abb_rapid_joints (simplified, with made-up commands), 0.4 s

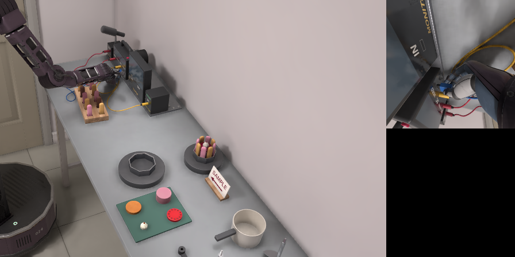R joints 8 32 -5 70 70 -37 137, 544 -320 51, 95 31 -5, -7 6 -100, 7, tips 11 30 105, 21 48 106, 5 50 106, -9 36 47, -18 35 43. Torso joints 833. Base. Camera -884 -1508 1295, 68 35 -64, 54 -84 11
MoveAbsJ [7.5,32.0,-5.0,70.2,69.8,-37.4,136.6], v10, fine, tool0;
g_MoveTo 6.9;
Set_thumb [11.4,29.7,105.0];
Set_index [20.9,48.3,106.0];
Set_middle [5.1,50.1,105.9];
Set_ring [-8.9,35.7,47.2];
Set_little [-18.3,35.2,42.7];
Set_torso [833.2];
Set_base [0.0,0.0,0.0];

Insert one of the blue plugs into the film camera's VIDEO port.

MoveAbsJ [9.3,31.8,-5.2,67.7,70.9,-37.7,134.7], v30, fine, tool0;
g_MoveTo 0.0;
Set_thumb [13.8,47.7,98.5];
Set_index [18.8,39.4,102.9];
Set_middle [4.6,42.0,102.5];
Set_ring [-9.1,35.9,47.0];
Set_little [-18.0,35.2,42.6];
